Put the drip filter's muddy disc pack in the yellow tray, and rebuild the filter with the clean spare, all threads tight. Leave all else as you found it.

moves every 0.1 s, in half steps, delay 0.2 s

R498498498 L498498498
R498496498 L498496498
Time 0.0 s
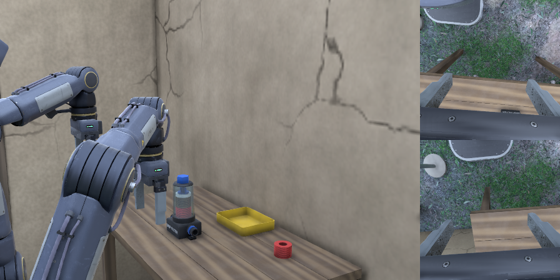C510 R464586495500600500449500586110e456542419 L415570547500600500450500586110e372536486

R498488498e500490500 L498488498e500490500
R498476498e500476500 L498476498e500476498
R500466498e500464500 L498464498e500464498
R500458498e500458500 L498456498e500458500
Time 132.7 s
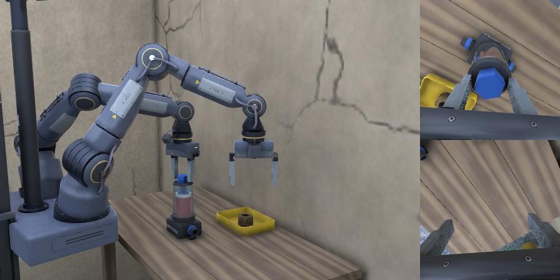C510 R530590573500600500600500500110e458500578 L475599621500600500413500550053e403522594

L496500502500378500500e500502500
L498498502502378500500e500502500
L498498500502376500500e502502500
L498498500500376498500e500500500
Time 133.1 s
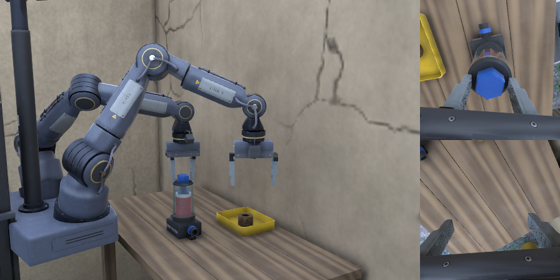C510 R530590573500600500600500500110e458500578 L475599621499600500406499465053e403522594

L496498500500384498476e500504496
L496498500500426500500
hold
L498498500500496500500
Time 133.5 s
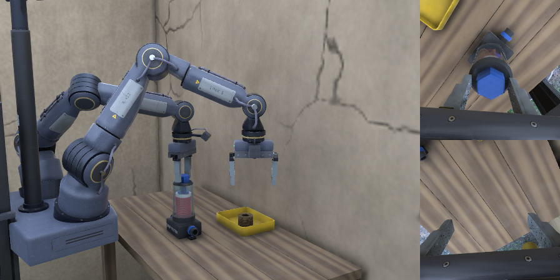C510 R530590574500600500600500500110e458500578 L475599621500600500462500407053e403522594

hold
hold
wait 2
L498498502500548498500
L498498502500594498490
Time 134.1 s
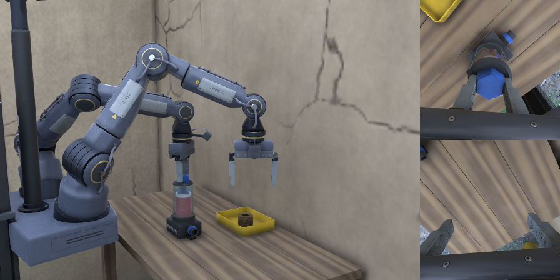C510 R530590573500600500600500500110e458500578 L475599621499600500467500406037e403523594

L498498502500618498500e499474528
L498498502500618500500
L498500502500618500500
L498500502498618500500e498478534
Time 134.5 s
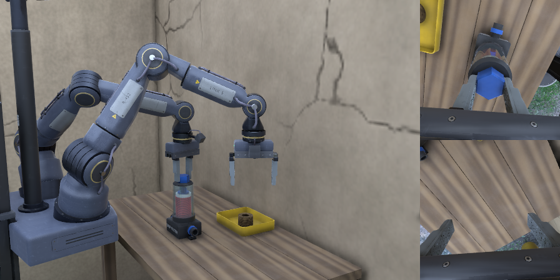C510 R530590573500600500600500500110e458500578 L475599621499600500417500444037e403520597

L496498502498618500500
L496498502498618500500e500488520
L496498500498618500500e502498504
L496498500498616500500e502500502
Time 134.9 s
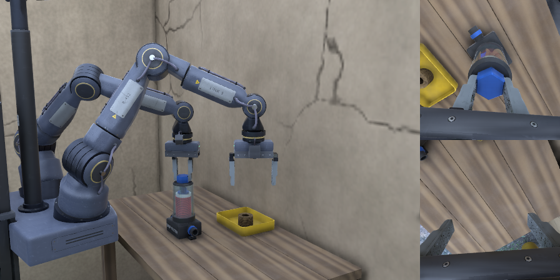C510 R530590573500600500600500500110e458500578 L475599621500600501403500526037e403515603

L496498502500618500500e504500504
L496498502500618500500e504502502
L496498502500618502500e504504500
L496498502500618502500e504502502
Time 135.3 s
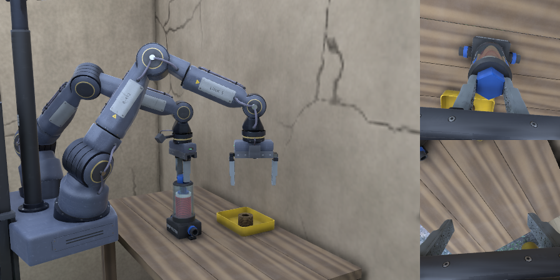C510 R530590573500600500600500500110e458500578 L475599621500600500455500589037e402515603

L496498502500618502500e504504500
L496498502500620502500e502504498
L496498502500618502500e504504502
L496498504500618502500e504504502
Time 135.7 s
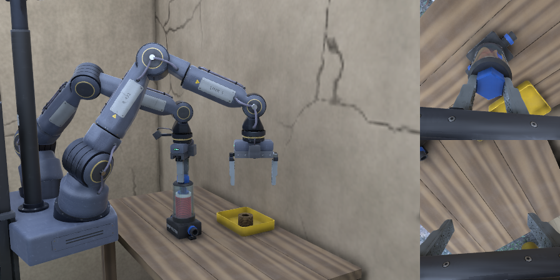C510 R530590573500600500600500500110e458500578 L475599621501600500537500593037e402514604

L496498504500618502500e502504500
L496498504500620500500e504502500
L496498504502620500500e504502502
L496498504502616500500e504504498
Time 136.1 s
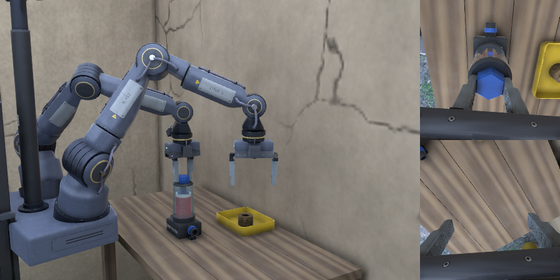C510 R530590573500600500600500500110e458500578 L475599621501600500594500534037e402515603

L496498504502600500500
L498498504502578500500e503500506
L498498504502558500500e502504500
L498498504502542500500e503508492
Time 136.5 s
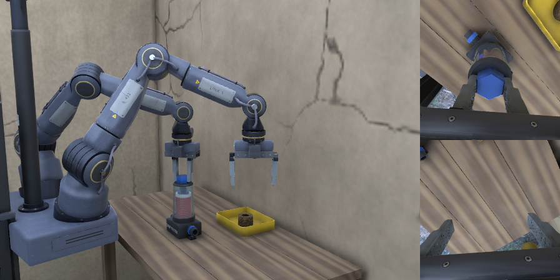C510 R530590573500600500600500500110e458500578 L475600620500600499592500460037e403514604

L498498504502524500500
hold
hold
L498498504502506500539
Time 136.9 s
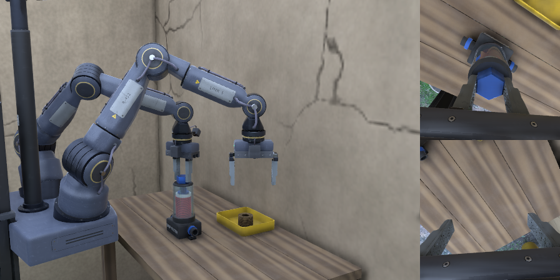C510 R530590573500600500600500500110e458500578 L475600621500600499581500441037e403515604

hold
hold
hold
hold
hold
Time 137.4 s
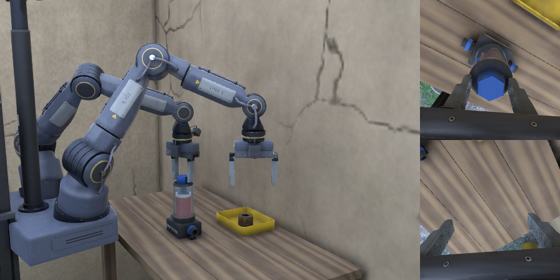C510 R530590574500600500600500500110e458500578 L475599621500600500580500439060e403515604

L496494498500498500534
L496470500500488500500
L494442503500476498500
L484424518500466498500
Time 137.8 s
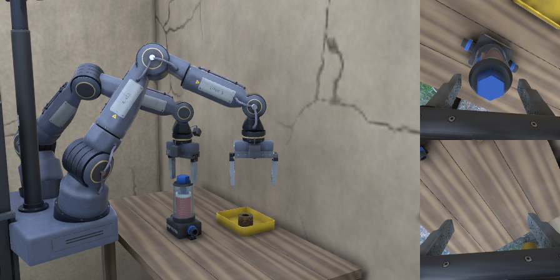C510 R530590574500600500600500500110e458500578 L475599621500600500579501439090e403515604

L470424535500458500500
L454436555498456500500
L440454570500456500500
L433466579500454500500
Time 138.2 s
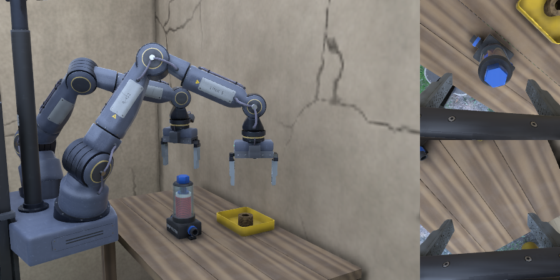C510 R530590573500600500600500500110e458500578 L472586625500600500591500458110e398510604

L436472576500456502500
L445476566500462502500
L456482552500470500500
L475490529502482500500
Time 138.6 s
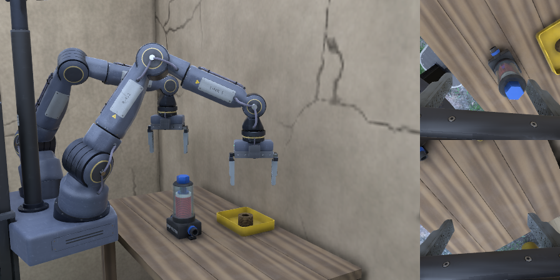C510 R530590574500600500600500500110e458500578 L460578640500600500599500489110e390502607

L489496509
hold
hold
hold
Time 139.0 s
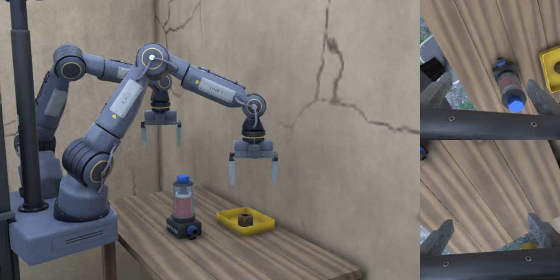C510 R530590574500600500600500500110e458500578 L455576647500600500600500504110e388500609

hold
hold
hold
hold
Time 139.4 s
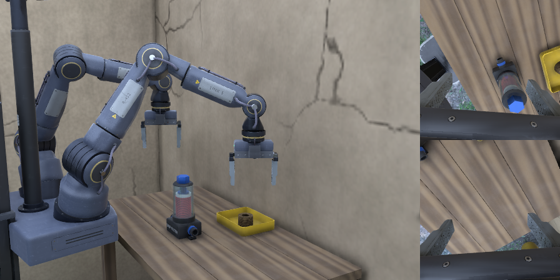C510 R530590573500600500600500500110e458500578 L455576647500600500600500504110e388500608

hold
hold
hold
hold
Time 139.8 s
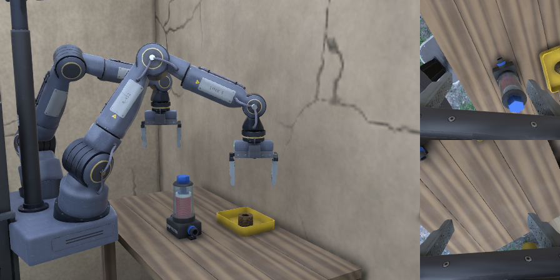C510 R530590573500600500600500500110e458500578 L455576647500600500600500504110e388500608

done
